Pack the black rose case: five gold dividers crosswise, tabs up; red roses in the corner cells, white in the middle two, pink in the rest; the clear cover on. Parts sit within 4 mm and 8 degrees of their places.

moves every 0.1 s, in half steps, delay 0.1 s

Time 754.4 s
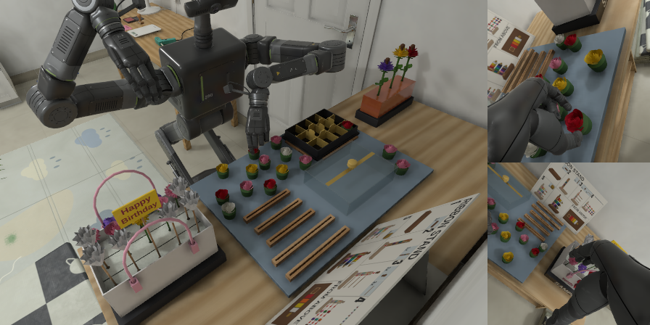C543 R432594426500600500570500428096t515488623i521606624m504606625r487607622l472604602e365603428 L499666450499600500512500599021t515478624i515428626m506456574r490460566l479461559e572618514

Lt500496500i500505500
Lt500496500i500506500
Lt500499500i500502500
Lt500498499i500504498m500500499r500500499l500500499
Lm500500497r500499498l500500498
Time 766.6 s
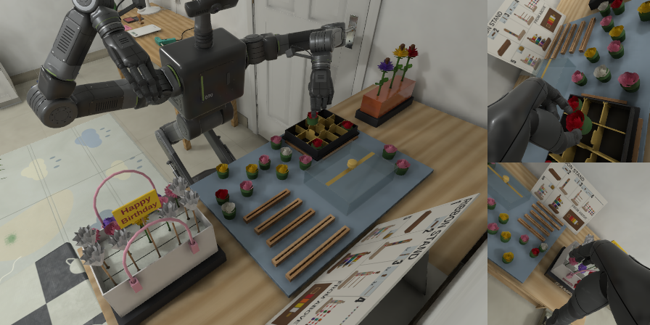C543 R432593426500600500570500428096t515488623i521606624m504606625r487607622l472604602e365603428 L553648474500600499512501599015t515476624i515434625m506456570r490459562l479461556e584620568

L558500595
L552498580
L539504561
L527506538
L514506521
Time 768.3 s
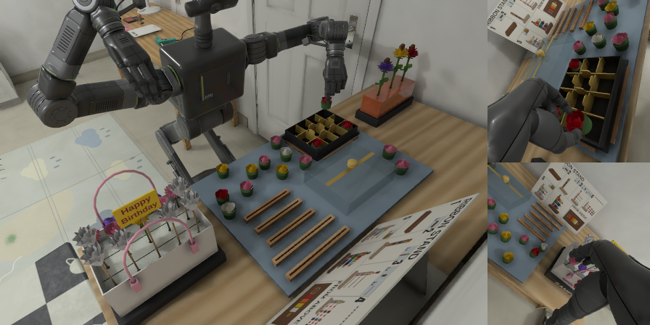C543 R432593427500600500570500428096t515488623i521606624m504606625r487607622l472604602e365603428 L569650497500600500512500599015t515476624i515434625m506456570r490459562l479461556e576624595

L498540500
L500550500
L500550500
L500542500
L500530500
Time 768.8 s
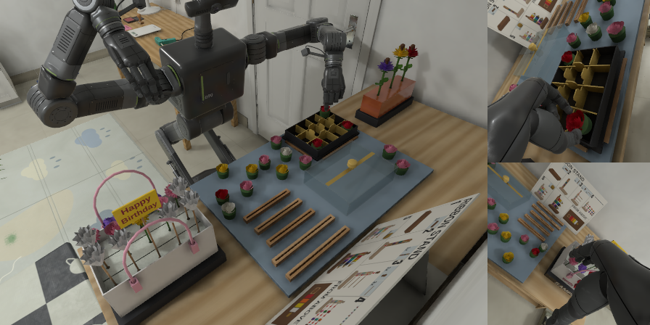C543 R432593427500600500570500428096t515488623i521606624m504606625r487607622l472604602e365603428 L568661497500600500512500599015t515476624i515434625m506456570r490459562l479461556e575625598

L500520500i500502500
L500510502t500499500i500501500
Lt500501500i500499500
L498500500t500502500
Lt500502500i500498500
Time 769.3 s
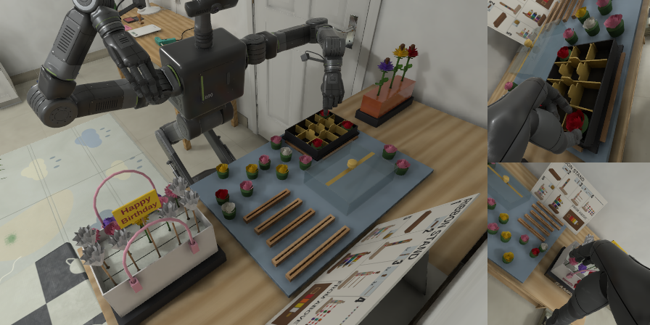C543 R432593427500600500570500428096t515488623i521606624m504606625r487607622l472604602e365603428 L568664498500600500512500599017t515476624i515432626m506456570r490459562l479461556e574626598

Lt500503500i500497500
L500498500t500505500i500493500m500500501r500500501l500500501
Lm500500502r500500502l500500502
Lt500502500
Lm500500503r500500502l500500502
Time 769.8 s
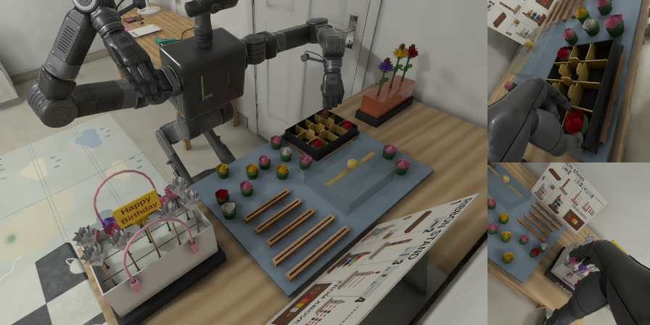C543 R432593427500600500570500428096t515488623i521606624m504606625r487607622l472604602e365603428 L568664497500600500512500599026t515482624i515425626m506457573r490459564l478461559e574626598

Lm500500503r500500502
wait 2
L500484500
L500468500
L498456498
L493458493
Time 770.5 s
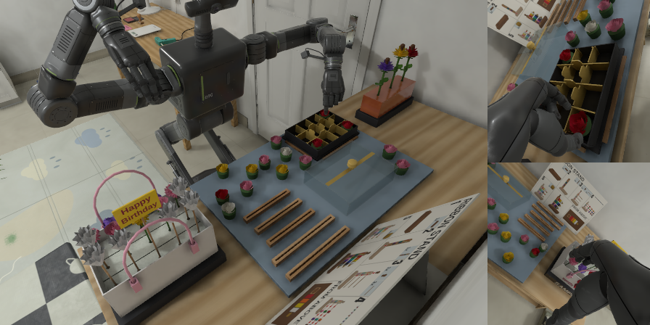C543 R432593427500600500570500428096t515488623i521606624m504606625r487607622l472604602e365603428 L568660497500600500512500599026t515482624i515425626m506457574r490459565l478461559e575626598

L476466476500502500500
L457476456500504500500t501503500i500498500
L437488435500506500500e534492425
L426494422500506500500t500502500i500498500e536488407
L419498415500506500500e533486392
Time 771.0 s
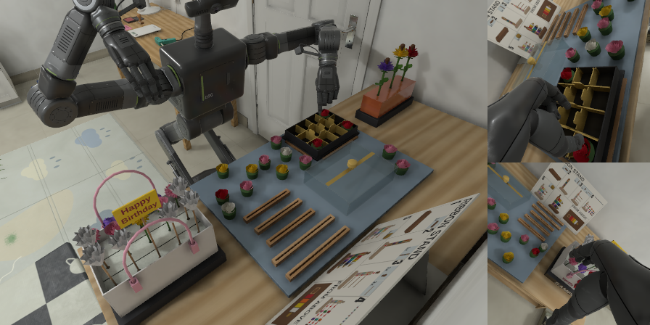C543 R432594427500600500570500428096t515488623i521606624m504606625r487607622l472604602e365603428 L559654488500600500515500599029t515484624i515423626m506457574r490459565l478461559e579624588

L415498413500508500500
L417498415500508500500
L417498415500506500500
L417498415498506500500e500486378
L417498415498506502500e488482377
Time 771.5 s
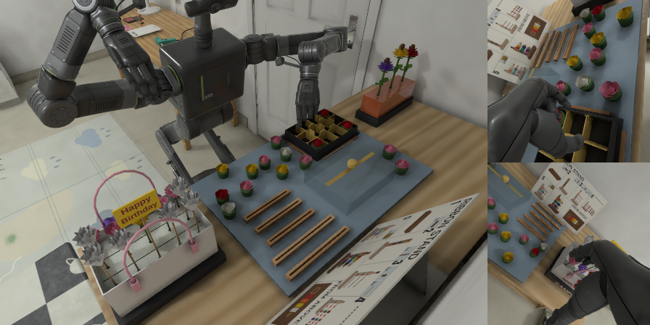C543 R432594426500600500570500428096t515488623i521606624m504606625r487607622l472604602e365603428 L538654466500600501521499598029t515484624i515422626m506457574r490459565l478461559e585621558

L418498417498506502500
L416498417500506500500
L418498417498508500500
L418498417498508500500
L418498417498506500500e448490395
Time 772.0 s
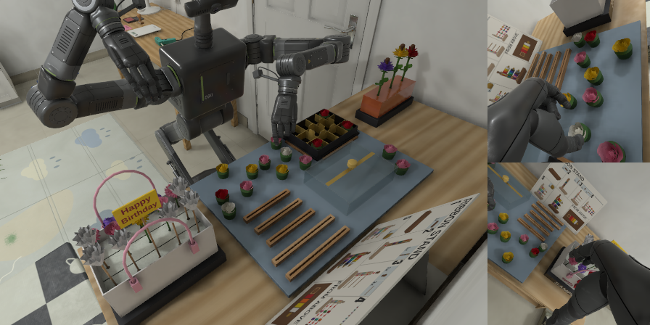C543 R432594426500600500570500428096t515488623i521606624m504606625r487607622l472604602e365603428 L516654443500600500527500596029t515484624i515422626m506457574r490459565l478461559e577618522

L418498417498506500500e440488399
L418496417498506500500e435492406
L418498417498506500500e427496410
L418498419498506500500e421494415
L418498417498508500500e416498421
